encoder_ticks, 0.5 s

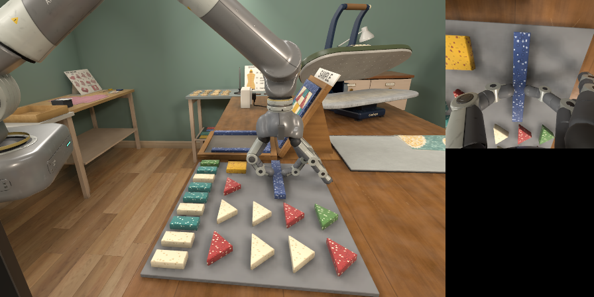R joints -6 44 -17 89 0 57 -7, 674 -67 24, 1 -1 -100, 91 -42 2, 18, tips 0 -22 158, 30 116 164, 0 18 160, -30 117 163. Torso joints 790. Base. Camera 365 -609 340, 26 89 -36, 95 -30 -4
1984,2551,1858,3056,2048,2692,1973,18,0,-22,158,30,116,164,0,18,160,-30,117,163,790,0,0,2048

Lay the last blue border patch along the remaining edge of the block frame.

1956,2502,1849,3078,2026,2724,1987,3,0,-21,157,30,108,169,0,14,158,-30,107,170,790,0,0,2048
